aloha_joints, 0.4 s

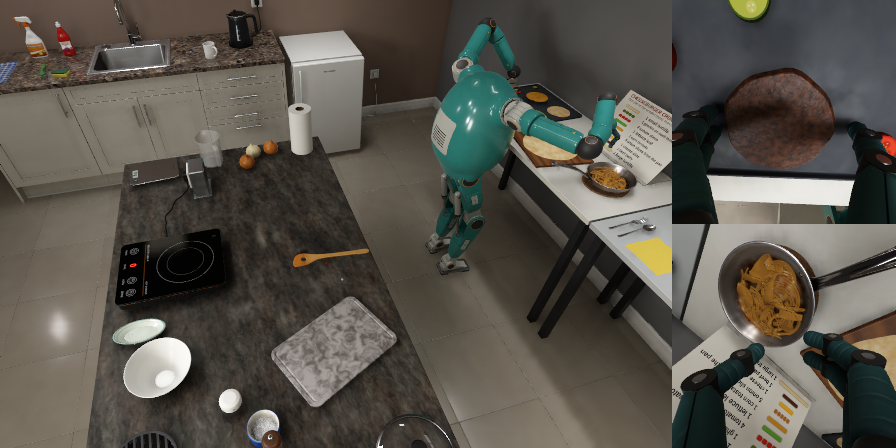R joints 46 87 -19 123 82 -97 -91, 411 -374 1054, 32 -11 -94, -68 67 -31, 40, tips 0 -29 146, 12 28 147, -12 28 146. L joints -57 146 36 113 -71 40 -44, 363 318 877, 0 0 -100, 1 -100 0, 126, tips 0 75 145, 12 -74 146, -12 -74 146. Torso joints 486. Base. Camera -1234 -1662 2151, 20 70 -69, 96 -27 0
[-0.993, 2.555, 0.626, 1.971, -1.247, 0.706, -0.774, 1.00, 0.000, 0.075, 0.145, 0.012, -0.074, 0.146, -0.012, -0.074, 0.146, 0.799, 1.510, -0.330, 2.145, 1.428, -1.686, -1.588, 0.31, 0.000, -0.029, 0.146, 0.012, 0.028, 0.147, -0.012, 0.028, 0.146, 0.486, 0.000, 0.000, 0.000]

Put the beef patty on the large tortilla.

[-0.998, 2.562, 0.622, 1.968, -1.255, 0.699, -0.767, 0.75, 0.000, 0.058, 0.145, 0.012, -0.052, 0.146, -0.012, -0.052, 0.146, 0.805, 1.509, -0.329, 2.146, 1.428, -1.689, -1.586, 0.32, 0.000, -0.029, 0.146, 0.012, 0.027, 0.146, -0.012, 0.027, 0.146, 0.485, 0.000, 0.000, 0.000]
